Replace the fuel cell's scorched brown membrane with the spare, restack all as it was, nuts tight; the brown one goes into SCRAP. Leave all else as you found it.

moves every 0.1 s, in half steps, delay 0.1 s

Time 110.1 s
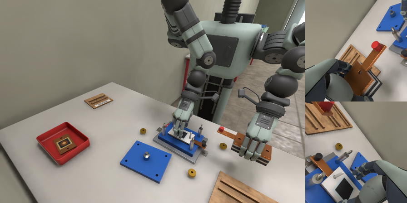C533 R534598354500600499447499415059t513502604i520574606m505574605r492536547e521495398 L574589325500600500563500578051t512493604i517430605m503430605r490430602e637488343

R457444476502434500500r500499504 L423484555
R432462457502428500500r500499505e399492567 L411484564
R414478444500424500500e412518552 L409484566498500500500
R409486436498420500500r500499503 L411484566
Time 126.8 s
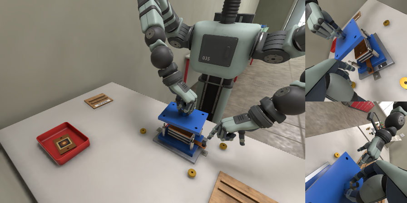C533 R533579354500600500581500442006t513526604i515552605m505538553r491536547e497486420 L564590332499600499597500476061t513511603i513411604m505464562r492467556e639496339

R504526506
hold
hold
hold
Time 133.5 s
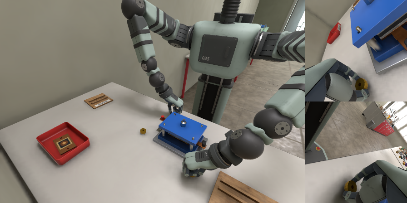C533 R533611395500600500597500477011t513522604i513554605m505537560r492534553e485501420 L536611318500600500597500477011t513478604i513446605m505464561r492466554e609516332

R499430478500442500500m500500497r500500498 L503418520500454500500r500500498e536440510
R494424462500428502500 L508410542500442500500m500500497r500500498
R490426448500422502500t502514496i502485495m500500497r500500498 L509414560500438500500
R489428439502422500500 L511420569500440500500m500500497r500500498
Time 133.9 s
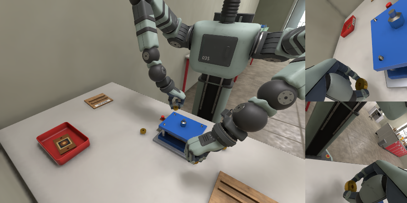C533 R532598390500600500599500515011t512522604i513554606m506537557r492534551e494490419 L537596322500600500600500507011t512478604i513446605m505464558r492466552e616503334

R489430437502424500500m500500498r500501498 L509428566500444500500
R489438441502426500500 L508454552500448498500i502514495m500500498r500500498
R492452452500430500500m500501498r500501498 L504484534500456498500
R494478466500438500500 L501510520502468500500m500499498r500499498
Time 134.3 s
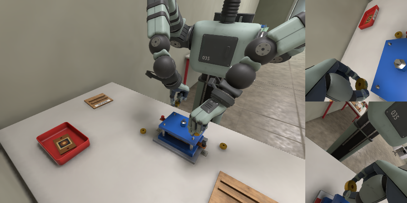C533 R530584377500600500575500566011t513522604i513554606m506537554r492535549e510486410 L539582335500600500588500547011t512478604i513446605m505464555r492466550e615488343

R495504478502448500500 L502520510502478500500
R498522490502462500500 L502516504500488500500
R500526498500474502500t501514496r500501499 L500506502
R500516502 Lr500499499
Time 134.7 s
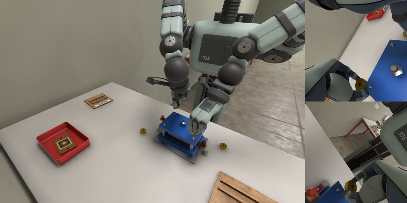C533 R529583371501600501545499589011t513522604i513554606m506538553r492535547e522489402 L539584338500600500579500562011t512478604i513446605m505463553r492465548e609488346

R500504504498496500500
hold
R500498504500500500500
R500500502t501517495i503483494 L500500502t502482495i503516495r500499500
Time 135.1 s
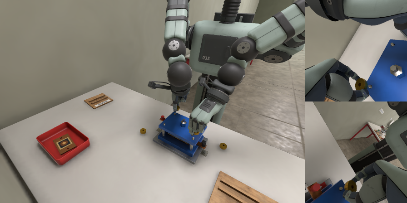C533 R529585371500600500539500592011t513522604i513554606m506538553r491536547e525490401 L539585338500600500579500562011t512478604i513446605m505463553r492464547e609488346

R496508502t501519494i503480492 L500506506t502480493i503518493
R490514504 L498512508i503519493
R492516504t501520494 L498514508
R498516504 L498514504
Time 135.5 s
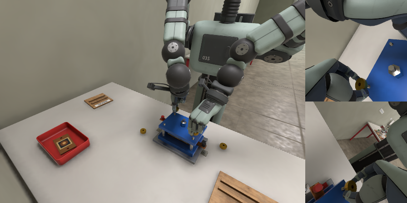C533 R528587371500600500539500592011t513522604i513553605m506538553r491536547e525491400 L539586338500600500579500562011t513477604i513446605m505463553r492463547e607489345

R504512504 L500512500
R506508506 L500508496
R506506506 L500506496
R506506506 L500506498
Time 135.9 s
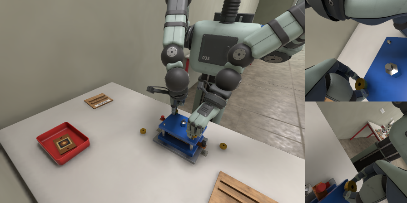C533 R528590371500600500539500592011t512522604i513553605m506538553r491536547e525492399 L538589338500600500579500562011t513477604i513446605m505463553r492463547e606490345

R502506502
R500504502500506500500 L500502504500506500500
R500502502500538500500 L500502506500538500500
R502502502498574500500 L500502506502574500500
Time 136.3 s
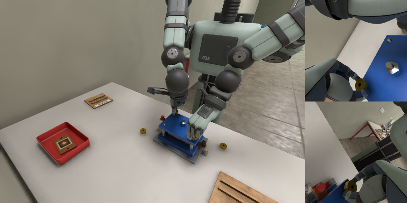C533 R528591372500600500541500591011t513521605i513553605m506538553r491536547e525493399 L538590338500600500580500560011t513478604i513446605m505463553r492463547e606491344

R502502500498592498500 L500500506502592500500e564534465
R502502500498596498500 L500500506500596500500
R500502500500596500500e403508560 L500502506500596500500
R500500500500598500500 L500500506502596502500
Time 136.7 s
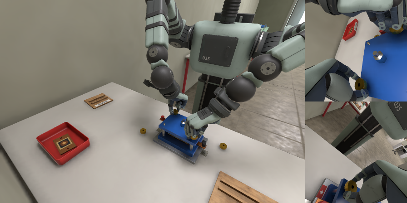C533 R528591371500600500585500552011t512521605i513553605m506538553r491536547e505493407 L538590338501600500600499505011t512478604i513446605m505463553r492463547e618496338

R500502500498598500500 L500500504502596500500
R500502500498598500500 L500500504500598500500
R498502500498598498500 L500500504500596500500
R498502500498596498500 L500500504500596500500
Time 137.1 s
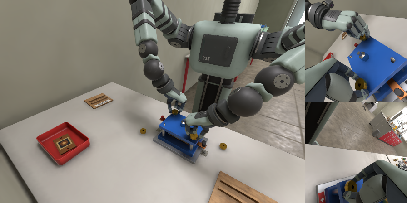C533 R529591371499600500599501485011t512521604i513553605m506538553r491536547e490492421 L538590338500600500579500439011t513478604i513446605m505463553r492463547e612500337

R498502500500596500500 L502500504500594500500
R498500500500592500500t504521493 L502500504500588500500
R498498502500558500500 L502496504500556498500
R498496502500522500500 L500494502500522498500
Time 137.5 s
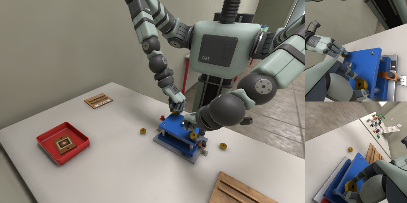C533 R528591371500600501567501426011t512522604i513553605m506538553r491536547e486491429 L538590338499600500523500403011t513478604i513446605m505463553r492463547e597504341

R500494502 L500492502
R500492502 L502488502
R500492502
R500492502498502500500
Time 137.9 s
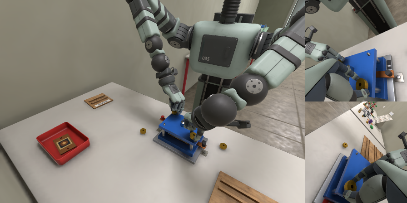C533 R528591371500600501560501420011t513522604i513554605m506538553r491536547e487490430 L538590338500600500513500401011t513478604i513446605m505463553r492463547e594505342

hold
Rt501519494
Rt501515496i503485495 Lt500485496i503515495
R500494502t500505499i501495499 L502494504t500495499i501505499
R500496502t500499500i500501500 Lt500501500i500499500
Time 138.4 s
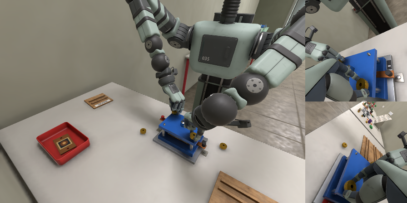C533 R528590371500600501559501419011t514522604i513554605m506538553r491536547e486490430 L538589338500600500514500401011t513478604i513446605m505463553r492463547e594504342

hold
R502496502t500499500 Li500499500
R500498504t500499500i500500499 L502502500t500500499i500499500
R498502506t500497500i500502500 L502506496t500502500i500497500
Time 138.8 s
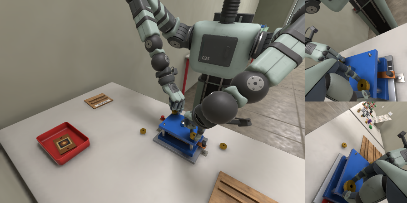C533 R528590371500600500559500419014t514521604i512557606m506538553r491536547e486489430 L538589338500600500514500401014t513481604i513445606m505463553r492463547e595504342

R491504514t500495500i500506500m500499503r500499502 L503504486t500505500i500494500m500501503r500501502
R485502523t499496500i500506500m500499506r500498505 L507502476t500504500i500494499m500501506r500502505
R475500519m500498506r500498507 L515500475t500502500i500496499m500501506r500502505
R467500515m500500505 L523500475m500500505r500502505
